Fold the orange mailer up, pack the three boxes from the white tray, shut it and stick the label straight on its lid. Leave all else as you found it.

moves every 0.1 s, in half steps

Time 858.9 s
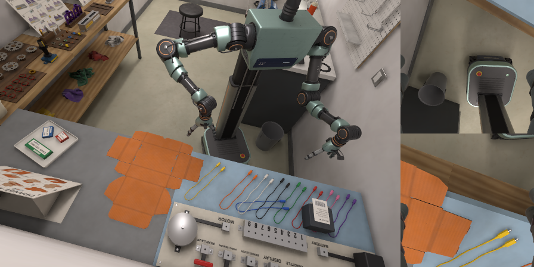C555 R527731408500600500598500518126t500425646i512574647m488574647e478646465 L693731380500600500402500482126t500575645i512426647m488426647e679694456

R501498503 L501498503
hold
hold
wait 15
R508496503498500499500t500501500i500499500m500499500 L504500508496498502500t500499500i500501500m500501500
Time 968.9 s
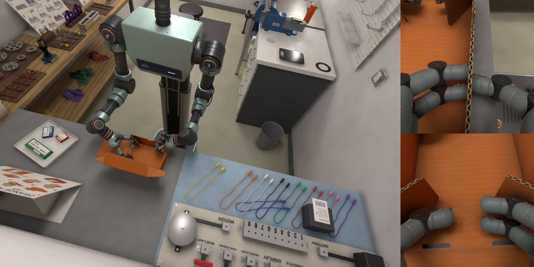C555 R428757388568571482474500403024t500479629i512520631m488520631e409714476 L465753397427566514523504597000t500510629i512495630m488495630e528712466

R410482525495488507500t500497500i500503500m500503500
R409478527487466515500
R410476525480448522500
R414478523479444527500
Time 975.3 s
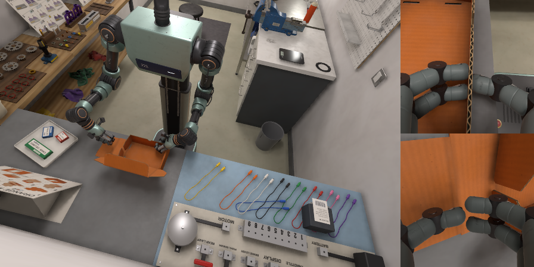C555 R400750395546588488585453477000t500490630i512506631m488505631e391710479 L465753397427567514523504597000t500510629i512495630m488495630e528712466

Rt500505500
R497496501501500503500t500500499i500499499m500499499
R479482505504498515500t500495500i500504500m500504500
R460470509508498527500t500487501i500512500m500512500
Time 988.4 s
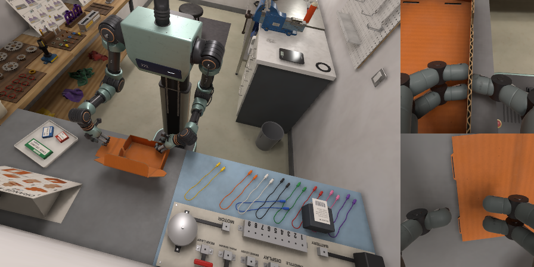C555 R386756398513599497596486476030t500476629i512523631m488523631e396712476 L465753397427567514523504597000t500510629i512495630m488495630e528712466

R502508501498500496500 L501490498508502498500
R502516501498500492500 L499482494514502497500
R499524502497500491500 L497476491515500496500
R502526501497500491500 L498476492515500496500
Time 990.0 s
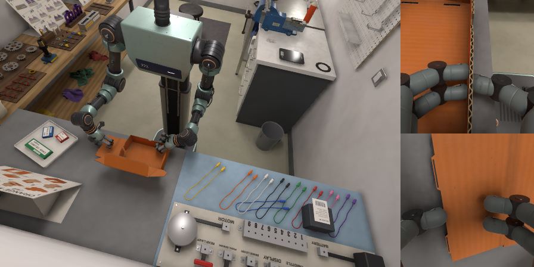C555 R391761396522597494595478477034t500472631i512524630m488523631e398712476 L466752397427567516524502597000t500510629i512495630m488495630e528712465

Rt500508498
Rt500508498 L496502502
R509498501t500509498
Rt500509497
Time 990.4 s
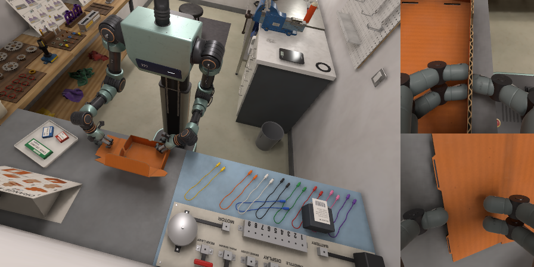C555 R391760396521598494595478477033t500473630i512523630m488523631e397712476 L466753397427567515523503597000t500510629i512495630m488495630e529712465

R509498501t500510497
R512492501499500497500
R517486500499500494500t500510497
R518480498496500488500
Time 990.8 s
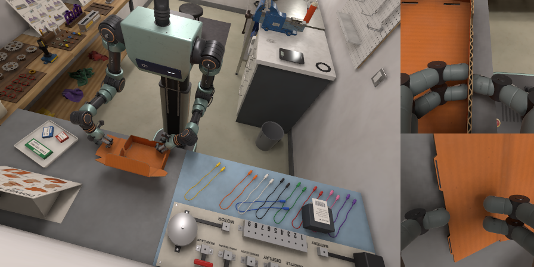C555 R391758396522597494594477477032t500474630i512523630m488523631e397712476 L466753397427567515523503597000t500510629i512495630m488495630e529712465

R518478498496500481500t500510497
R520474499495500475500
R523472499493500471500
R527472499491500467500
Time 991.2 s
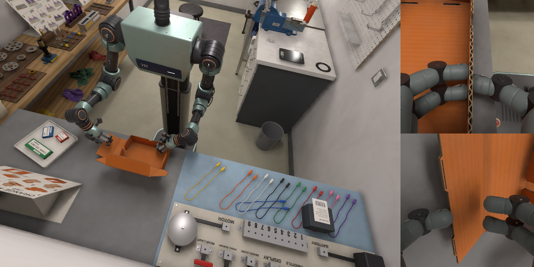C555 R393753395534594492591465478028t500478628i512523630m488523631e390710477 L466753397427567515523503597000t500510629i512495630m488495630e529712465

R528474498492500465500t500505501
R527474497493500468500
R525474495492500473500t500499502
R528480495495500479500t500498501
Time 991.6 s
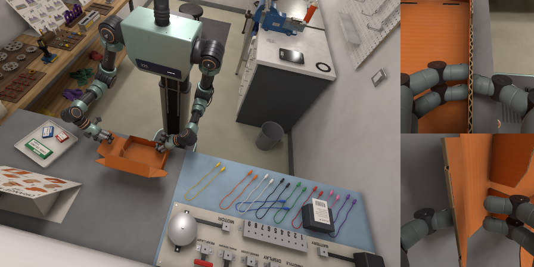C555 R399748394555582486580443480023t500483628i512523630m488523631e385708479 L465753397427566515523503597000t500510629i512495630m488495630e528712465

R528484495496500485500t500498501i500496500m500496500
R523496494498500496500t500498501m500495500
R516510499503500507500t500498501i500496501m500495500
R507514500504500512500i500496500m500495500
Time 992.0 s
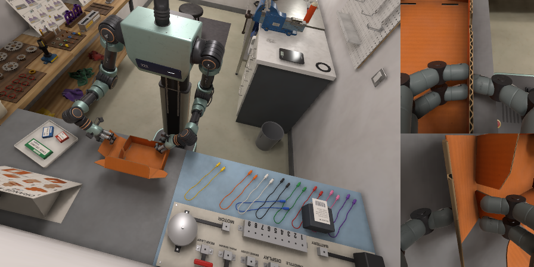C555 R403747393558580486577440481023t500479630i512520630m488519631e387709479 L465753397427566515523503597000t500510629i512495630m488495630e528712465

R499510502503500514500i500495500m500495500
R495508504503500514500i500495500m500495500
R494506505503500514500i500495500m500495500
R495506504503500514500i500495500m500495500
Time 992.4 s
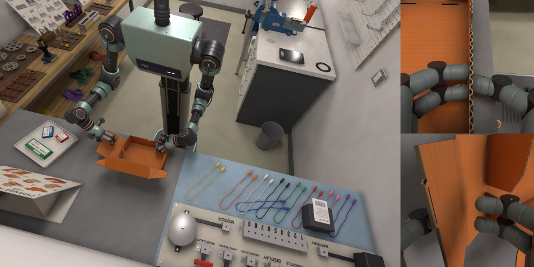C555 R402749394551585487583447480020t500478630i512515631m488513631e390710478 L465753397427566515523503597000t500510629i512495630m488495630e528712465

R495506504504500512500i500495500m500495500
Ri500495500m500495500
R499500502i500495500m500495500
Ri500495500m500495500
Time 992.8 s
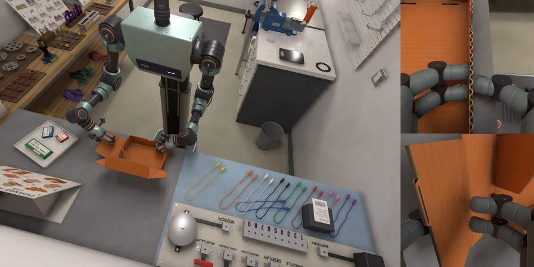C555 R401750394546588489585452479015t500478630i512510631m488509631e392711477 L465753397427566515523503597000t500510629i512495630m488495630e528712466

R500498500499500502500i500495500m500496500
Rt500505499i500500499m500500499
R502498501t500507497i500499498m500499498
Rt500510496i500498498m500497498
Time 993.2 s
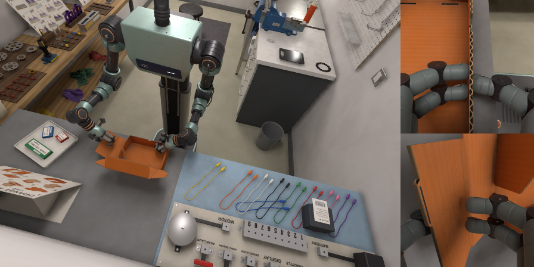C555 R401750394546588488585453479008t500480630i512506630m488505630e392711477 L465753397427566515523503597000t500510629i512495630m488495630e528712465

Rt500509495i500496497m500496497
Rt500507497i500497498
Rt500507498i500495499m500495498
hold
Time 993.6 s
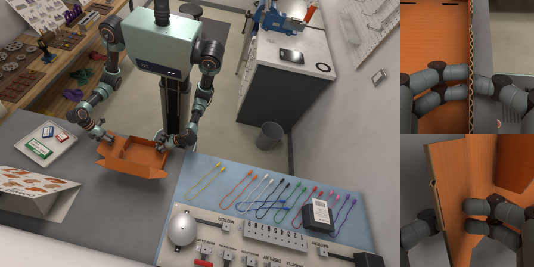C555 R401750394546588488585453479000t500486627i512503628m488504629e392711477 L465753397427566515523503597000t500510629i512495630m488495630e528712465

Rm500494498
Rt500507497i500495498m500493497
Rm500493497
R504498498501498503500t500512493i500491495m500489493 Lt500485490i500513492m500512493
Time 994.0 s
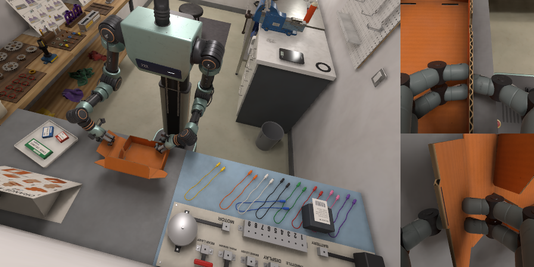C555 R401750394546588488585452479000t500486629i512503629m488503630e392711477 L465753397427566515523503597000t500510629i512495630m488495630e528712465

R507498490499496504500t500516490i500488492m500486491 L499500502t500484489m500512492
R516500487497496508500 Lm500513492
R524504490496496512500t500516490i500487492m500485490 L498500503500500500500i500514491
R528494495495500511500
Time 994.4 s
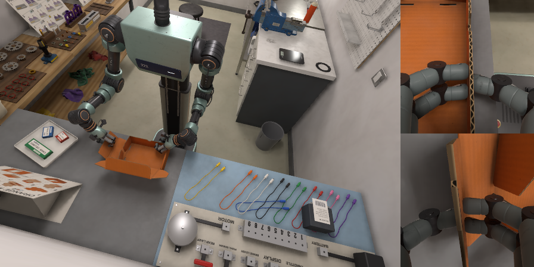C555 R403750392541590488589457482000t500487628i512502629m488502630e397712474 L465753397427567515523503597000t500510629i512495630m488495630e528712466

R527476497490500508500
R531464497486500503500i500488492m500486490 L493500500
R537458496484500499500
R545460495486500495500 L490500500
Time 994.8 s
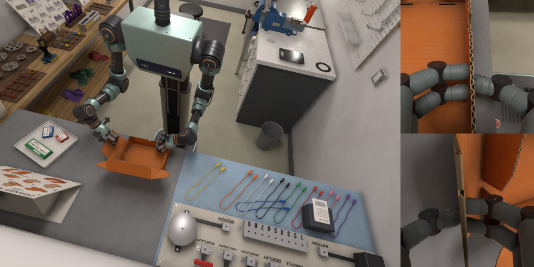C555 R407745391538591482590460485000t500487628i512502629m488501631e403713476 L465753398427567515523503597000t500510629i512495630m488495630e528712466

R550466491491500492500
R554474491494498488500 L492500502
R556482490495498487500t500516490m500487490
R535494495496498488500t500508496i500494497m500493496
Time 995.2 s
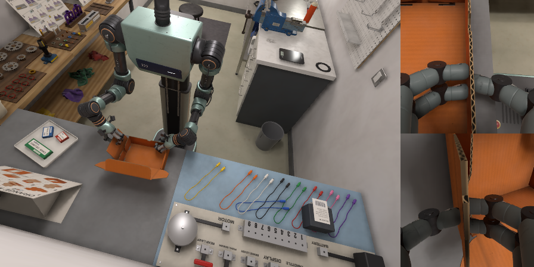C555 R416738389542588477588454488000t500487629i512502629m488501631e412714474 L465753398427566515522503597000t500510629i512495630m488495630e527712466

R503504502500498493500t500499500i500499500m500499500
R473508511504498491500t500498500i500501500m500501500
R457508514507498483500t500497500i500503500m500503499
R444504515508498474500t500497500i500504500m500504499
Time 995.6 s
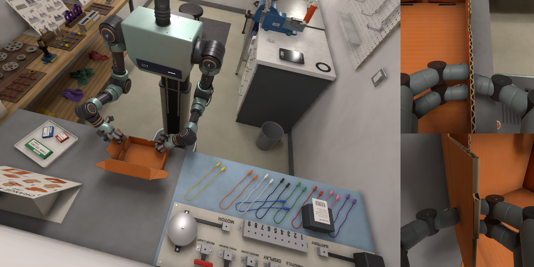C555 R415739389550584480584447488002t500484629i512503629m488503631e403713475 L464753398427566515522503597000t500510629i512495630m488495630e527712466

R433496517507496466500t500492500i500513500m500514499
R421490519504498462500t500487501i500517501m500518500
R414488519503500463500t500493500i500511501m500512500
R413502520503500475500t500502500i500502501m500502500
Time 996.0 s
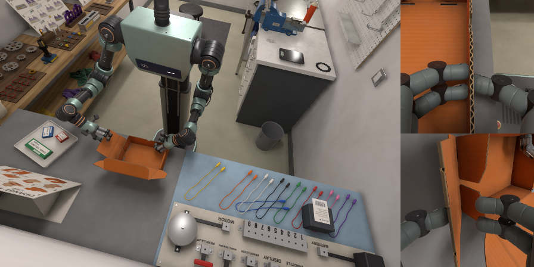C555 R402738392567572484571431486023t500475629i512515630m488516630e378705479 L464753398427566515523503597000t500510629i512495630m488495630e526712466

R414526519t500507500
R443552512499500497500t500508500m500497500
R477574506499500497500t500506500
R523572499497500493500t500504500
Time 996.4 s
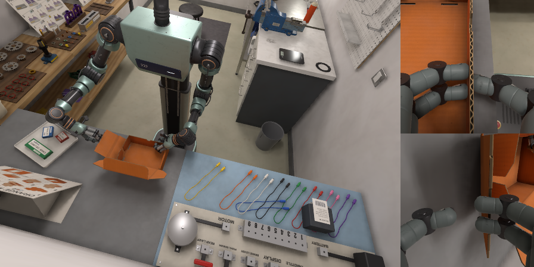C555 R387745395573566484565425486017t500481629i512515630m488515630e372702479 L464753398427566515523503597000t500510629i512495630m488495630e526712466

R563556490497500491500t500499500i500503500m500503500
R598538485498500489500t500493500i500511502m500511502
R607516482498500489500i500513502m500512501
R597494482498500492500i500511501m500508500
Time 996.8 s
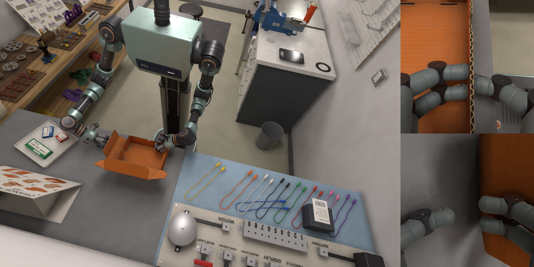C555 R399755393578560483558420487023t500479629i512519630m488519630e383708476 L464753398427566515523503597000t500510629i512495630m488495630e526712466

R585480483498500496500i500508501m500503500
R568470486
R557462488501500503500i500502501m500498500
R541466494i500501501
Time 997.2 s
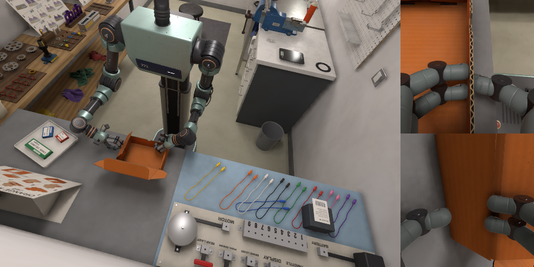C555 R417750389580558483556418488033t500476629i512526630m488524631e393711475 L464753398427566515523503597000t500510629i512495630m488495630e526712466

Ri500500501
hold
R504500501m500501501
hold
R513496499501500503500i500501503
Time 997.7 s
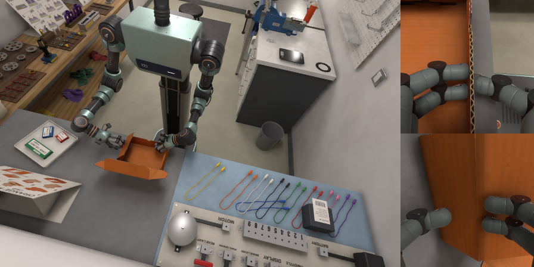C555 R419747388580558483557419488030t500476629i512524629m488522630e394711475 L464753398427566515523503597000t500510629i512495630m488495630e527712466

R527488497502500508500
R532490496504500519500m500503502
R527506497508500535500i500503504
R518520498509500543500m500503502
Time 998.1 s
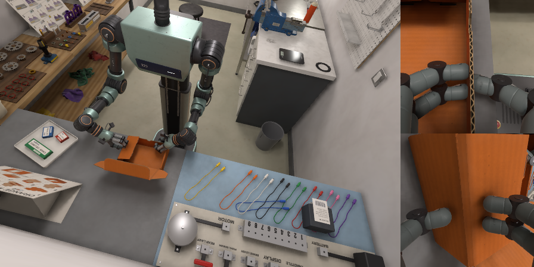C555 R423747387571568485567427486030t500476629i512524631m488523630e402713473 L464753398427566515523503597000t500510629i512495630m488495630e527712466

R510526500509500543500
R506530502508500535500
R503532502506500526500i500499500
R501530503503500517500i500498499
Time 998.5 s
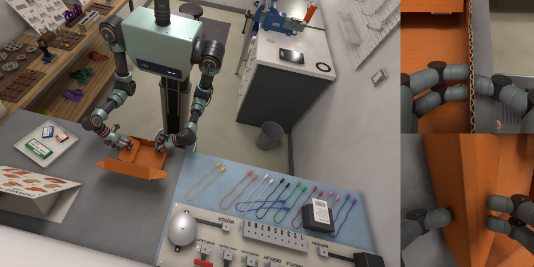C555 R424752387553584488582446482033t500475629i512526633m488526632e414713470 L464753398427566515523503597000t500510629i512495630m488495630e526712466

R501528503503500509500
R498526503504500512500t500507497i500491496m500493497
R498524503505500521500t500514494i500487494m500487495
R498520503504500519500t500518491i500484492m500484492
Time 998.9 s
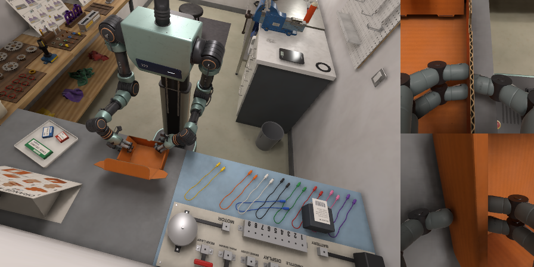C555 R423757387544589490587455481025t500479627i512521630m488522630e419713469 L464753398427566515523503597000t500510629i512495630m488495630e526712466

R498516503502500511500t500514494i500488495m500488495
R498514503t500513495i500490497
R495516504
R495516504
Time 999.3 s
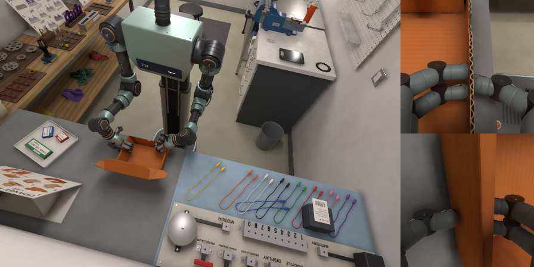C555 R423758387540591491589459481019t500483626i512519629m488520628e421713469 L464753398427566515522503597000t500510629i512495630m488495630e526712466

R495516504i500488495m500489496
R495516504500500493500
R495514504498500482500
R495512504495500472500
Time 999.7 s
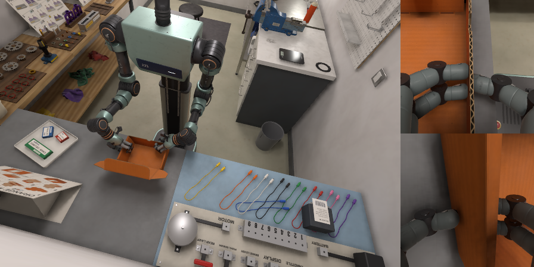C555 R423758387544589490587455482020t500484625i512520629m488521629e418713469 L464753398427566515522503597000t500510629i512495630m488495630e526712466

R495510504494500467500
R495508504493500464500
R495504504493500464500t500509497i500485493m500486493
R495502504495502472500
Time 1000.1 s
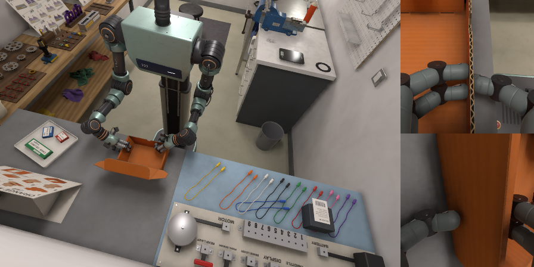C555 R423758387561578487576437484021t500485624i512522631m488523631e407713472 L464753398427566515523503597000t500510629i512495630m488495630e526712466

Rt500508499i500483490m500484491
R498502503500500500500
R499504502502500511500
R499506502505500518500
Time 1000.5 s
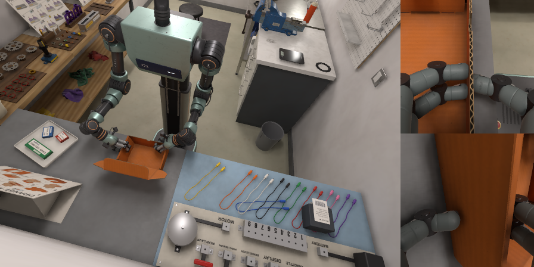C555 R422758388564575486574434484021t500484623i512523631m488523631e406713472 L464753398427566515523503597000t500510629i512495630m488495630e526712466

R499508502504502522500t500508501i500482490
R499508502505500518500
hold
R499510502502500501500
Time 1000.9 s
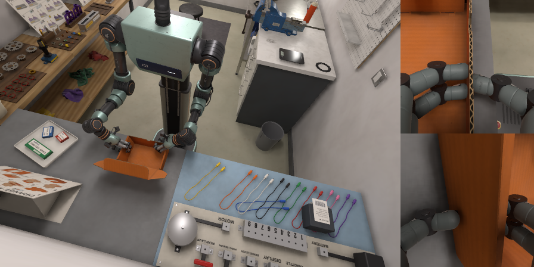C555 R422758388554583488581444483021t500484625i512522630m488522630e411713471 L464753398427566515523503597000t500510629i512495630m488495630e526712466

hold
hold
R496506502t500506499i500488494m500489494 L499500502
R495502504t500502500i500496499m500496499 L496500502
R493500503t500499500i500501500m500501500 L493500503
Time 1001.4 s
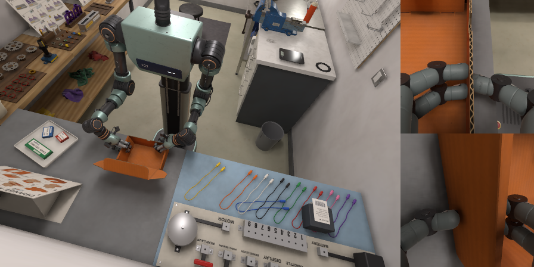C555 R422758388554583488581445482021t500484625i512522631m488523630e411713471 L464753398427566515523503597000t500510629i512495630m488495630e526712466

R493500503t500498500i500502500m500502500 L492500504
R498496499500498507500t500496500i500503500m500503500 L492500504
R508490496502496518500t500496501i500503500m500503500 L493500503
R511494495505496525500 L496500502
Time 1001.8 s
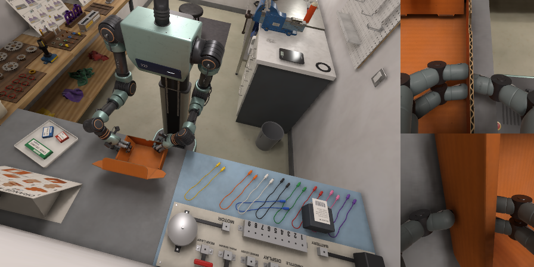C555 R422757387547587490586451483031t500478626i512526631m488526631e414713470 L462753398427567515523503597000t500510629i512495630m488495630e524711466

R509502497506498526500t500499500i500501499m500501499 L496500502
R504508501506500523500m500501499
R503508499503500517500t500501503i500497499m500498499 L495500504
R501508503502500508500t500508500i500491497m500491498
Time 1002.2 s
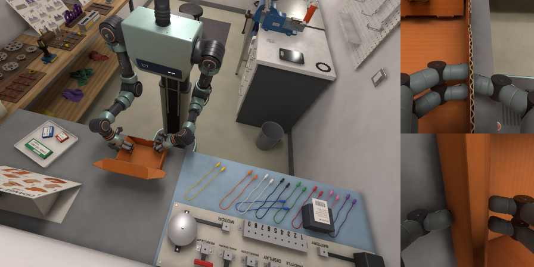C555 R422758387534594493592465482033t500477627i512526630m488527630e423712467 L462753398427566515523503597000t500510629i512495630m488495630e523711467

R498506503501500503500t500515496i500486495m500486495
R498504503t500517492i500486494m500486494
R498502503t500516492i500490496m500490496
R501502503t500515492i500491497
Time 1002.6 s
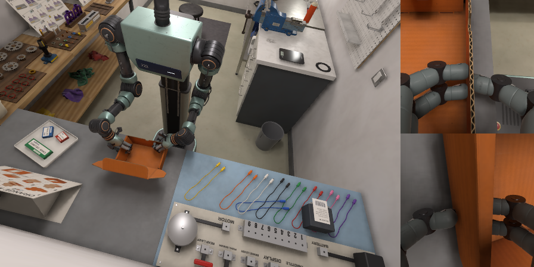C555 R421759387534594493592466482021t500482627i512519628m488520628e423712467 L462753398427567515523503597000t500510629i512495630m488495630e523711467

R498502503t500515492m500491497
Rt500515492i500489497m500490497
R498504503499500497500t500516491i500488496m500488496
R498502503497500486500i500487496
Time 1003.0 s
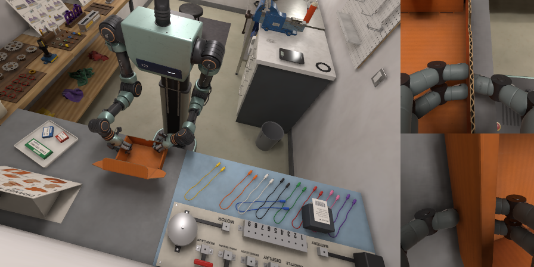C555 R420759387535594493592465482020t500484627i512521629m488521629e422712467 L462753398427566515522503597000t500510629i512495630m488495630e523711467

R498500503497500473500
R498498503494500467500
R498496503493500464500
R498494503492500463500i500485493m500485493
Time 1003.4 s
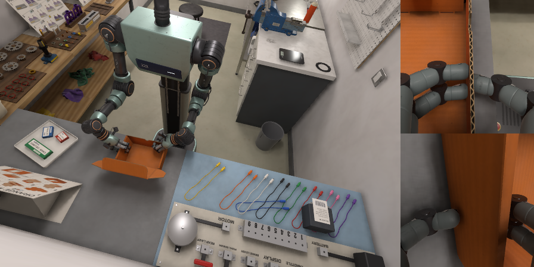C555 R420759387554584490582445484021t500484626i512522632m488523632e411713470 L462753398427566515523503597000t500510629i512495630m488495630e523711467

R501490503492500463500
R501488503492502463500i500483490m500483491 Li500514490m500514491
R502488501493502464500t500514494
R500490500
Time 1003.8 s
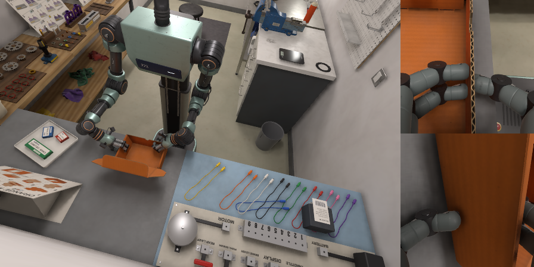C555 R420757388571569486567427487022t500485623i512524634m488525634e401712472 L462752398427566515523504597000t500510629i512495630m488495630e523711467

R501492498498500489500t500512498i500481488m500481488
hold
R502496501
Rt500511500m500480488
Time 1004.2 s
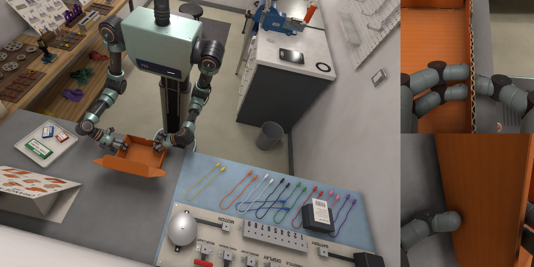C555 R420757387572568486567427487021t500485623i512523633m488524633e400712472 L462752398426566515523504597000t500510629i512495630m488495630e523711467

hold
hold
hold
hold
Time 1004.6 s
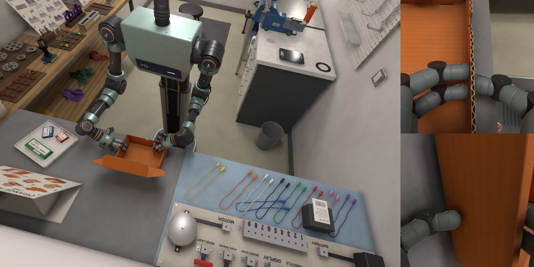C555 R420757387572568486567426487018t500485624i512519632m488520631e400712472 L461752398427566515523504597000t500510629i512495630m488495630e523711467

Rt500512498i500486491m500486491
Rt500511498m500489493
hold
Rt500510499
R504500501498500511500t500508500i500489493m500489493
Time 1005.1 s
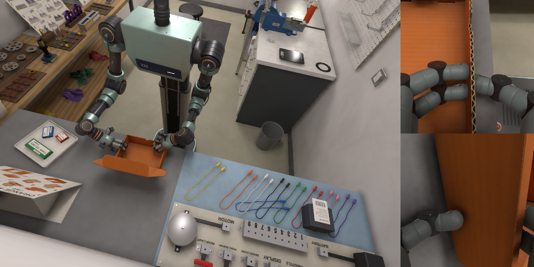C555 R419756387572568486566426487013t500487624i512517631m488518630e400712472 L462752398427566515523504597000t500510629i512495630m488495630e523711467

R505504496492500529500i500490493
R505508496488500543500m500490493
R506510499485504546500t500507499i500491494m500491494
R504510501473506535500
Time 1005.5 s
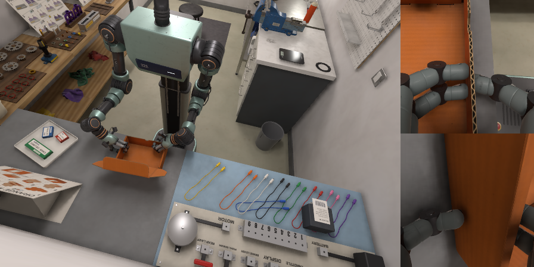C555 R419758386556581481581442491011t500488625i512516629m488516630e410714475 L462753398427567515523503597000t500510629i512495630m488495630e523711467

R504510501459504520500i500493496
R502510501448500513500i500493497m500493495
R500510500444500510500t500504500
R501510498447500510500
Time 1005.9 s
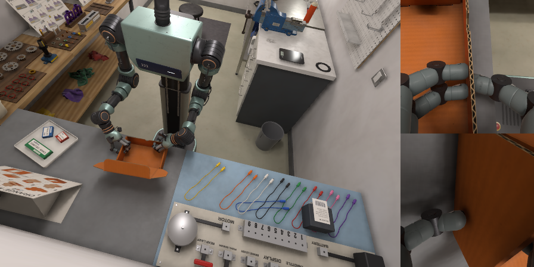C555 R419759385543577453589455506009t500490623i512516628m488516629e415713489 L462753398427567515522503597000t500510629i512494630m488495630e523711467

R501512498450500509500
R501516498464500507500
R501524503t500505499i500494498m500495497
R501530503t500502499i500497499m500498499
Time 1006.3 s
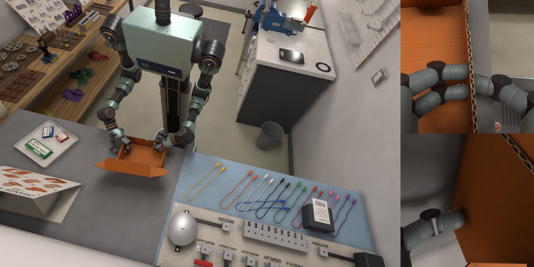C555 R419758384538567437591461514010t500489625i512516628m488516629e417712497 L462753399427566514522503597000t500510629i512494630m488495630e523711467

R499534504t500500499i500501500m500501500 L498500496
R499534504t500499500i500501500m500501500
hold
hold
